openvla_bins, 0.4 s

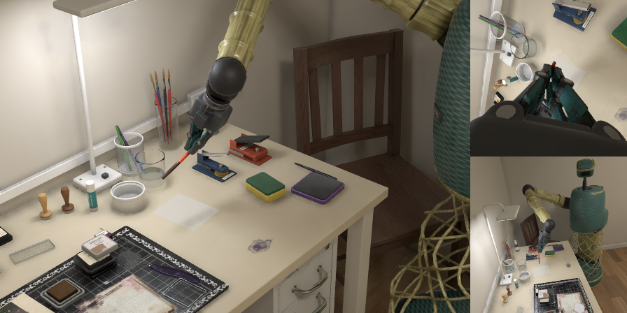R -97 -33 1799, -35 64 69, 77 61 -18, 5. Camera 1073, -3 -86 -51

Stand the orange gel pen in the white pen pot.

102 94 144 169 67 86 0
